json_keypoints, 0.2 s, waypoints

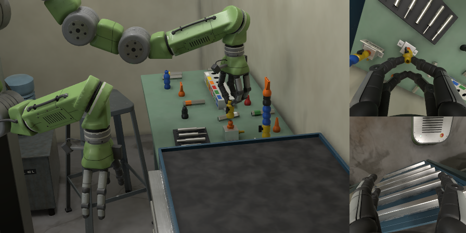R 384 -292 113, 0 0 -100, 0 100 0, 126, tips 18 -74 147, 18 74 147, -18 74 147, -18 -74 147. L 618 291 128, 0 0 -100, -77 64 0, 10, tips 18 12 146, 18 -13 146, -18 -5 146, -18 5 146. Base. Camera 834 -1397 835, -22 89 -41, 98 22 -5
{"right": {"points": [384.2, -291.7, 232.7, 383.9, -364.6, 112.6, 383.9, -218.5, 112.7], "thumb": [18.4, -73.8, 146.7], "index": [18.4, 73.6, 146.7], "middle": [-18.4, 73.6, 146.7], "ring": [-18.4, -73.6, 146.7]}, "left": {"points": [618.0, 290.8, 248.5, 606.8, 300.2, 128.4, 629.8, 281.3, 128.5], "thumb": [18.5, 12.5, 146.2], "index": [18.4, -13.3, 146.1], "middle": [-18.4, -5.2, 145.5], "ring": [-18.4, 5.1, 145.5]}, "base": [0.0, 0.0, 0.000]}

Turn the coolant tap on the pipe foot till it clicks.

{"right": {"points": [384.0, -291.8, 232.5, 383.7, -364.8, 112.5, 383.7, -218.7, 112.6]}, "left": {"points": [621.3, 287.5, 249.6, 615.6, 295.4, 129.6, 627.4, 279.2, 129.6], "thumb": [18.4, -2.1, 139.4], "index": [18.4, 9.7, 135.1], "middle": [-18.4, 15.0, 134.2], "ring": [-18.4, -15.1, 134.3]}}
